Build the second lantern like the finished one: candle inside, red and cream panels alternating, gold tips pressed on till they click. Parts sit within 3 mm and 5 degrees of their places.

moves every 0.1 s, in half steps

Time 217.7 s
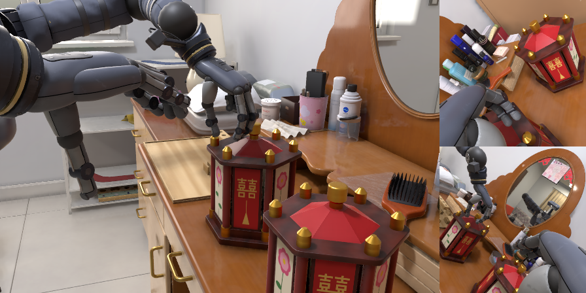C519 R477535353531586540553450568096t515488623i521606624m504606625r487607622l472604602e377513292 L505557439503600497411505545031t515476624i524430625m506430625r490460562l479461557e453501527

Lr500500502l500500502
Lt501500500i500499500r500500502
Lt515494500i501489501m501495502r500500502
Lt540475492i502465497m501476504r500502515l501502505
Lt550455477i503441482m500443496r497477548l497494529
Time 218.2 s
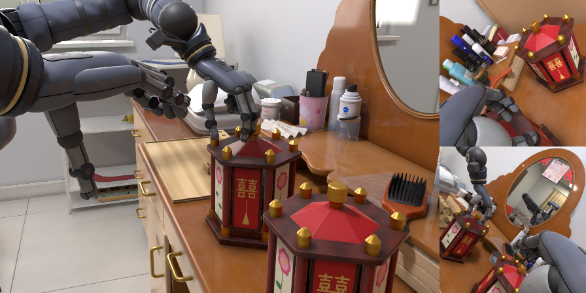C519 R477535353531586540553450568096t515488623i521606624m504606625r487607622l472604602e377513292 L505557439503600497411505545038t544463622i526405625m507414629r490462575l480462562e453501527

Lt535442461i502444474m498430479r492426550l488459545
L500498500t501441455i500465477r493396513l476426525
Li500486487m498474481l482428498
Lt491484486i500497497m499495496r500475488l495462487
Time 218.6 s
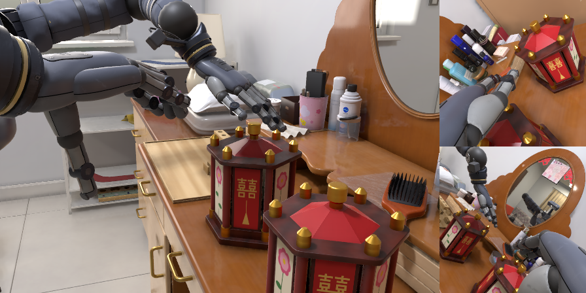C519 R477535353531586540553450568096t515488623i521606624m504606625r487607622l472604602e377513292 L505557439503600496411505545030t562401576i527359600m505352607r483364606l458394598e453501527

Lt497496496i499508506m500504503r500497497l500487490
Lt502501501i498530514m500522513r501510507l502498498
Lt504505505i497549509m500545512r502530510l505514506
Lt504507506i498546499m500553501r503549505l508535508
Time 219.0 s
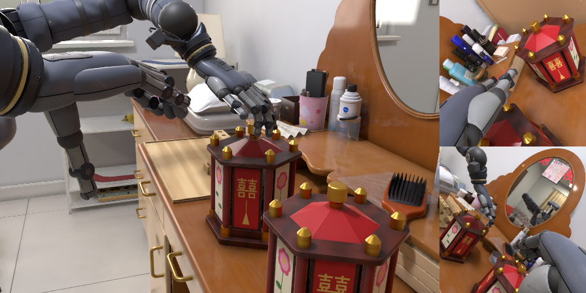C519 R477535353531586540553450568096t515488623i521606624m504606625r487607622l472604602e377513292 L505557439503600497411505545000t562400576i524400613m504387621r485384614l462392596e453501527

Lt503504504i499529492m500540492r503546495l507541500
Lt502503501r502525493l504528495
Lt501501501l502513496
Lr500503498l501506497
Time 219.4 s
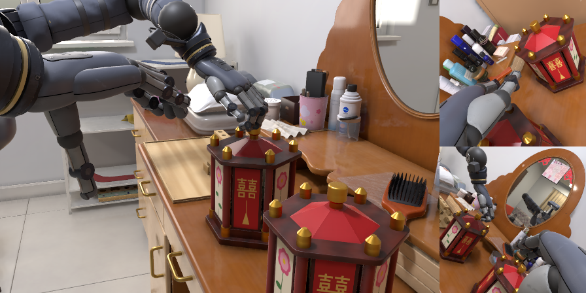C519 R477535353531586540553450568096t515488623i521606624m504606625r487607622l472604602e377513292 L505557439503600497411505545000t564404579i523419605m504415611r487420608l468429593e453501527

L497502501i499511494m500513493r500514492l502513492
L490508503501494503500i499506495m500507495r500508494l501506494
L483516506503490503500t499500500i500505497m500505496r500505496l500504497
L479520505503490503500t498500500i500504498m500504498r500504498l500503498
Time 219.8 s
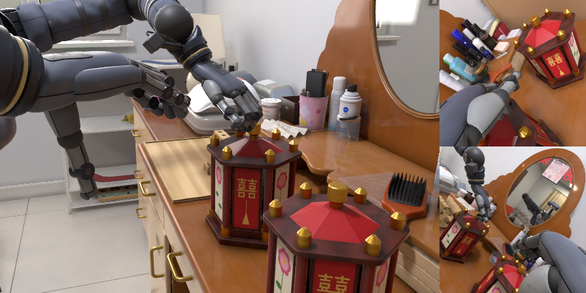C519 R477535353531586540553450568096t515488623i521606624m504606625r487607622l472604602e377513292 L502559439502600498409503541000t564404580i523427600m504424606r487429601l469437587e453501527

L479522505501490503500t498499500i500504498m500504498r500504498l500503498
L479522505501490503500t495498499i500504498m500504497r501504497l501503498
L481524506504490501500t502501500m500502499r501502499
L485526505504492501500r500501500l500501500e504502495
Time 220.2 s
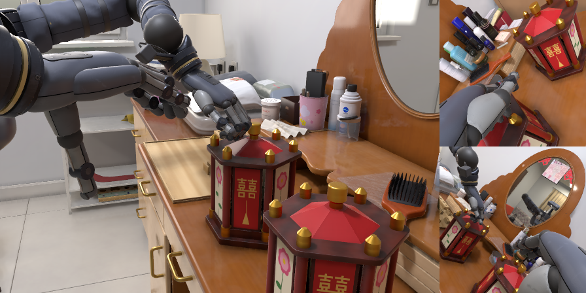C519 R477535353531586540553450568096t515488623i521606624m504606625r487607622l472604602e377513292 L498564441501600500406501534000t562403579i523432598m504429603r488434599l470441585e453502527

L490528503501494503500e504504495
L495530502
L497532501
L499532502
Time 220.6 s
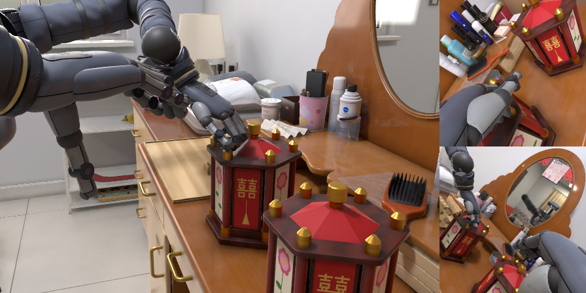C519 R477535353531586540553450568096t515488623i521606624m504606625r487607622l472604602e377513292 L497569441501600499405501532000t564404580i523432598m504429603r487434599l469441585e454504527

L499538504m501500501
L499536504i499500502m501500502
hold
Lm501500503
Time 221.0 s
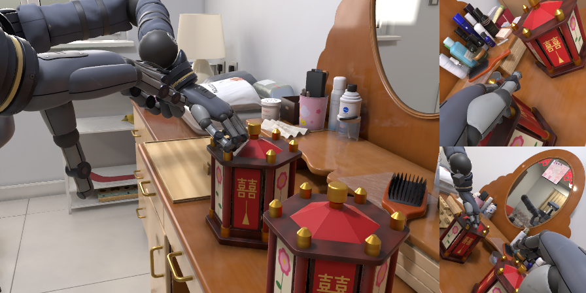C519 R476535353531586540553450568096t515488623i521606624m504606625r487607622l472604602e377513292 L498570441504600498405504532000t564404580i524432597m504430601r487434599l469441585e454506527

Li499500503
L497532503m502500504
L497522503i498499504
L497512503m502500505
L497498501m502500505
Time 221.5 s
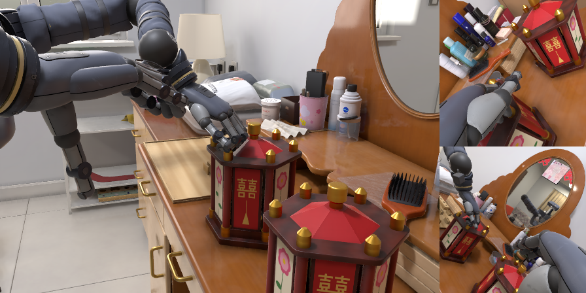C519 R477535353531586540553450568096t515488623i521606624m504606625r487607622l472604602e377513292 L497569441503600499405504532000t564404580i523432599m504429604r487434599l469441585e454505527

L503484499i498500502
L519476494502496505500i498500501m502500502
L541474487501490503500i500501499m501500499e512480472
L562482482499488502500i501500498m499500497e519486460
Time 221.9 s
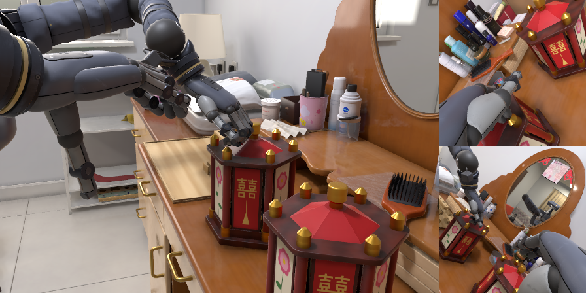C519 R477535353531586540553450568096t515488623i521606624m504606625r487607622l472604602e377513292 L501565440500600500404500529000t564404580i521431601m506429607r487434599l469441585e455502524

L573494480500486500500m499500497
L568510482500486500500
L554520486500488500500
L528528493
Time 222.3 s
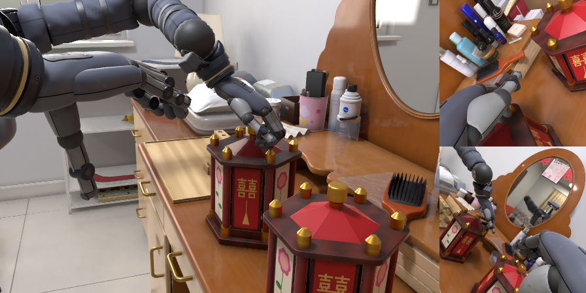C519 R477535353531586540553450568096t515488623i521606624m504606625r487607622l472604602e377513292 L515566436499600500402499520000t564404580i522431599m505430604r487434599l469441585e460504515

L508532501
L499534504
L496542505m500499501
L497540503
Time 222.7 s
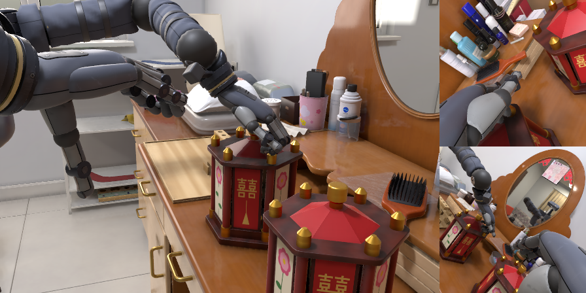C519 R476534353531586540553450568096t515488623i521606624m504606625r487607622l472604602e377512292 L517569436503600499402503519000t564404580i523431597m504430602r487434599l469441585e460507515

hold
Li499501502m501499503
hold
Li499501503
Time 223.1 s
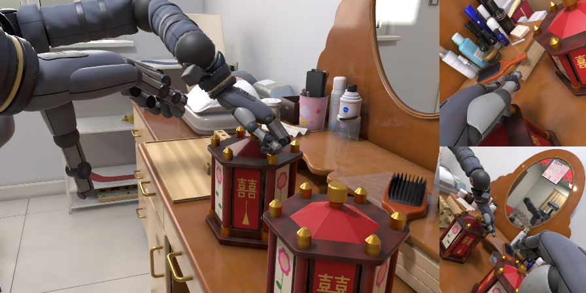C519 R476535353531586540553450568096t515488623i521606624m504606625r487607622l472604602e377513292 L517570436504600499402505519000t564404580i523431597m504430602r487434599l469441585e460507515

Lm501499503
Lm502499504
Li498501503
L497542503e505510493
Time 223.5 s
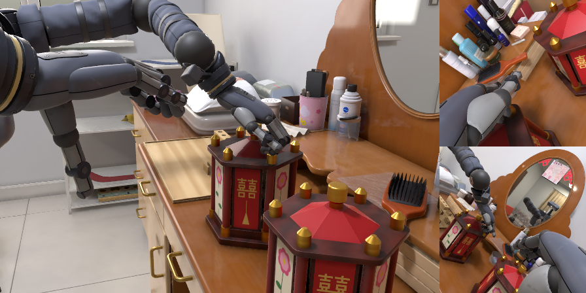C519 R476535353531586540553450568096t515488623i521606624m504606625r487607622l472604602e377513292 L517569436505600499402505519000t564404580i523432598m504429603r487434599l469441585e460507515

L496550505e505514493
L496552505e505516493
L496552505
hold
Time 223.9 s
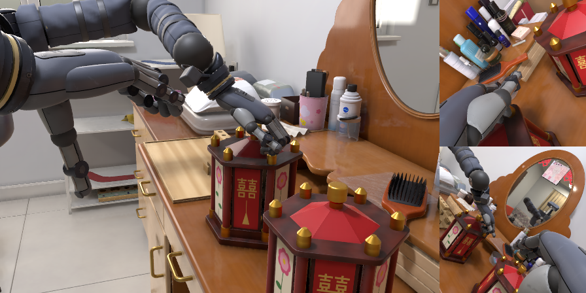C519 R476534353531586540553449568096t515488623i521606624m504606625r487607622l472604602e377513292 L517570436506600498402506519000t564404580i523432598m504430603r487434599l469441585e460507515

Lm503499504
hold
Li497502503m503499505
hold
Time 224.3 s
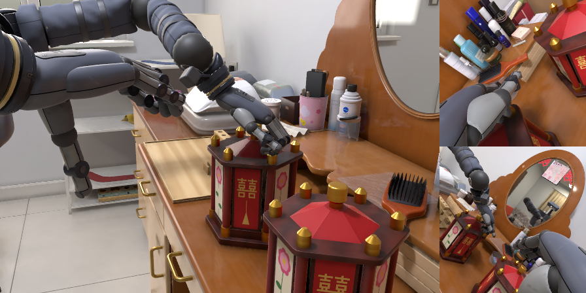C519 R476534353531586540553449568096t515488623i521606624m504606625r487607622l472604602e377513292 L517570436507600498402507519000t564404580i523432598m504430603r487434599l469441585e460507515

hold
L496536505
L497522503m504499505
L499504502
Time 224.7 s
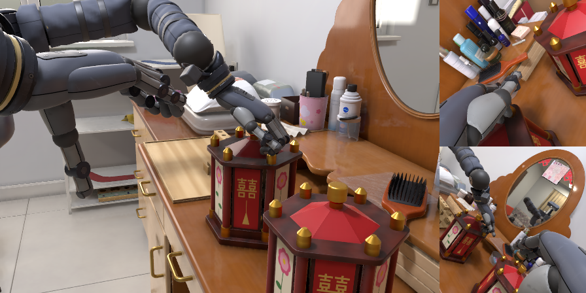C519 R476535353531586540553450568096t515488623i521606624m504606625r487607622l472604602e377513292 L517569436505600499402505519000t564404580i523432600m504429605r487434599l469441585e460506515

L499488502i497501500
L510480514i498500500m503499502
L524474528i499499500
L537482543i501498499m499500498e491492518
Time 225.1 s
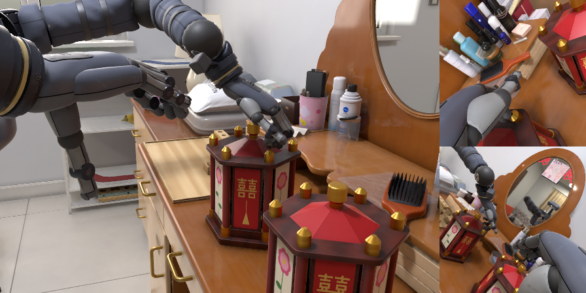C519 R477535353531586540553450568096t515488623i521606624m504606625r487607622l472604602e377513292 L519565438500600500402500519000t564404580i521433600m507428609r487434599l469441585e459504516

L546494555m498500497e490496522
L548504556i501499499m498501497e492508521
L542514547i501500499
L523524530i501500499m499501498
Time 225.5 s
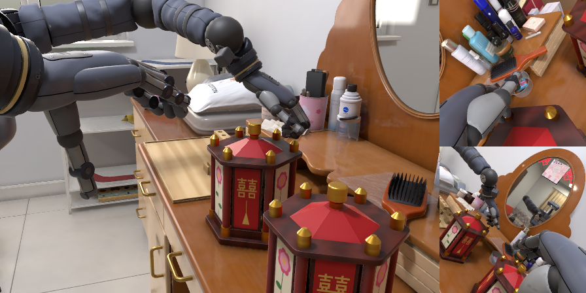C519 R477535353531586540553450568096t515488623i521606624m504606625r487607622l472604602e377513292 L529565450500600500402500519000t564404580i522432599m505429606r487434599l469441585e458506520

L507532511
L499534502
L497536501
L496544501
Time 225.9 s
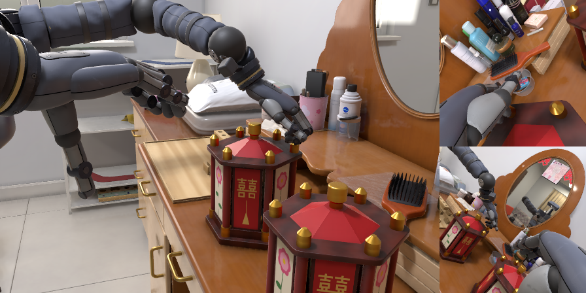C519 R477535353531586540553450568096t515488623i521606624m504606625r487607622l472604602e377513292 L530569451502600499402502519000t564404580i523432597m504430603r487434599l469441585e458509521

L497552503
L497552503i499500502
Lm502499503
hold
